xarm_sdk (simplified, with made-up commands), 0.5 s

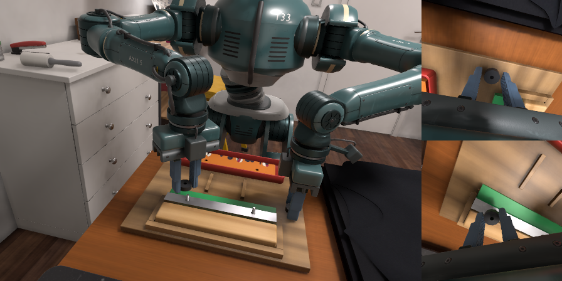R 510 -78 74, -1 1 -100, -67 75 1, 26. L 462 139 30, 0 0 -100, 100 0 0, 35. Base. Camera 936 33 400, -88 -14 -46, -20 98 8
right.set_servo_cartesian([509.8, -78.5, 74.3, 179.5, 0.0, -138.2])
right.set_gripper_position(199)
left.set_servo_cartesian([461.8, 138.6, 30.0, 179.9, 0.1, 89.9])
left.set_gripper_position(267)
base.move(0.0, 0.0, 0.0)

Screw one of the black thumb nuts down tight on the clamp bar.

right.set_servo_cartesian([515.2, -71.3, 70.2, 179.7, 0.2, -136.8])
right.set_gripper_position(169)
left.set_servo_cartesian([461.6, 138.3, 30.4, 179.9, 0.1, 89.9])
base.move(-0.3, 0.2, 0.0)
